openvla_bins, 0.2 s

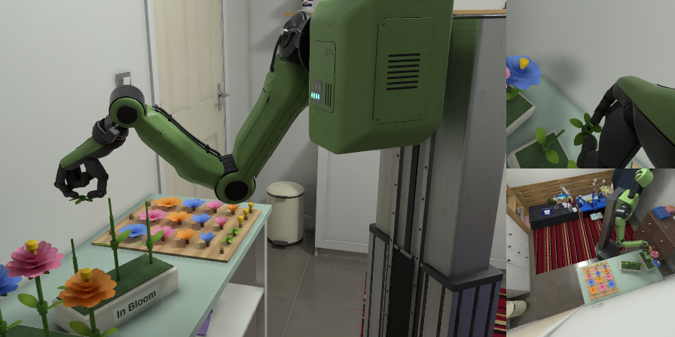R -348 65 943, 0 95 32, -99 -4 11, 9, tips 18 30 106, 18 64 108, 6 44 67, -10 41 60. Base. Camera 643, -1 -95 -30

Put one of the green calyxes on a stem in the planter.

125 133 121 129 129 127 19 128 128 128 128 128 128 128 128 128 128 128 128 145 128 121
